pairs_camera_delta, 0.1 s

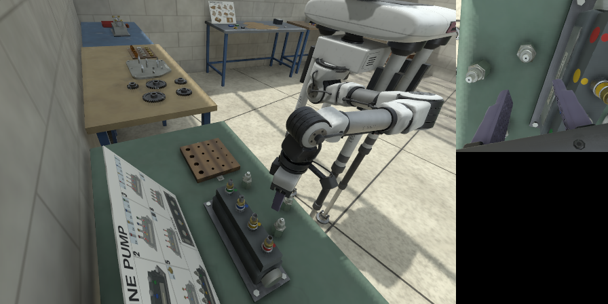R 139 122 566, -8 77 64, -55 50 -67, 49. Base. Camera 596, 8 -77 -64

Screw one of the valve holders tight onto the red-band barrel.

position x=+12 y=+18 z=+8 rotation rx=+0.7 ry=-6.9 rz=-5.8
